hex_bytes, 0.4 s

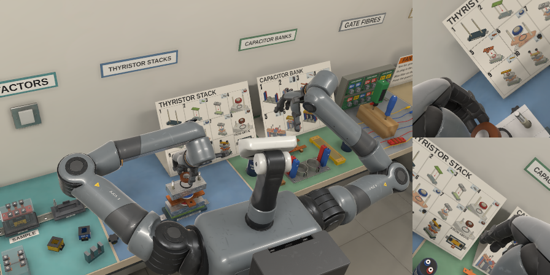R 344 806 1151, 0 100 0, -39 0 92, 96, tips 17 -13 122, 29 106 123, 6 107 125, -18 107 121. L 1 947 984, 0 100 1, 49 1 -87, 37, tips 17 -19 123, 26 -72 125, 6 -73 125, -13 -42 57. Base. Camera 1126, 4 62 78, 100 -7 0

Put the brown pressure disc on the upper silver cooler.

8008008008008008000008008008008008008008008008008008008008148298007E3805808C40800800800800800800800800800800800800800800800
